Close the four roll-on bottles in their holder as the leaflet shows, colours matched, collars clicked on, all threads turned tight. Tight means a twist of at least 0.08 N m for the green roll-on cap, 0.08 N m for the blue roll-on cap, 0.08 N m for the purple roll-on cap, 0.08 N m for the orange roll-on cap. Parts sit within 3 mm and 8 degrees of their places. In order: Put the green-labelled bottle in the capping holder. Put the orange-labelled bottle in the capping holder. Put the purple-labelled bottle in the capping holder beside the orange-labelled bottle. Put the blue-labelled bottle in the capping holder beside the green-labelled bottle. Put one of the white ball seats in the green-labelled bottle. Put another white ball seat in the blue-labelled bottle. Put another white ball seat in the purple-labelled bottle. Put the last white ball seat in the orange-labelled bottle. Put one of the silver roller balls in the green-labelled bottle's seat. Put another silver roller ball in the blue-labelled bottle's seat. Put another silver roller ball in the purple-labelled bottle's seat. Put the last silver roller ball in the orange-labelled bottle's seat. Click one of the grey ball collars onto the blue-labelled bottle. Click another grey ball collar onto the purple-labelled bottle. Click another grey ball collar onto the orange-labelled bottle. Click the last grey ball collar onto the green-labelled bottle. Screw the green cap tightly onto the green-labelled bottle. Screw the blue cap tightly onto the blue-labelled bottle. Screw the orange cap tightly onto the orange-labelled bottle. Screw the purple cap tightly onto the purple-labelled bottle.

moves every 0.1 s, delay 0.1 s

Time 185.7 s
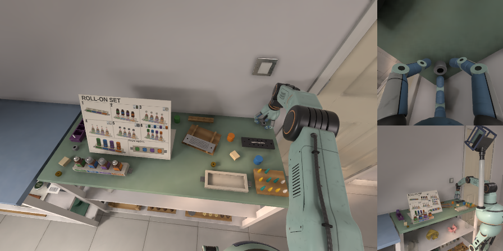C552 R609686403504599510474491596042t500472647i526515646m475515647e582590320

Rt500506500i496498500m505498500
Rt500506500i496498500m505498500
Rt500506500m505498500
Rt500506500i496498501m505497500
Rt500506500m505497500
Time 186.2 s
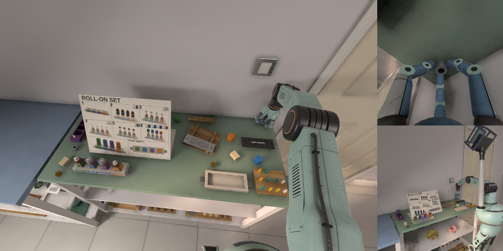C552 R609686403504599510474491596026t500482647i520512646m482511647e582590320

Rt500502499i499499499m502498499
Rt500505497i494496496m506496496
R500500500t500507496i491494495m509494495
R500494500i492495496
R500487500m508495496
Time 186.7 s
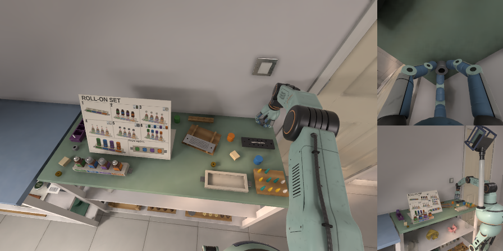C552 R609686403504599510474491596022t500484647i519511646m483510647e582590320

R500483500
R500483500
R500489500
hold
hold
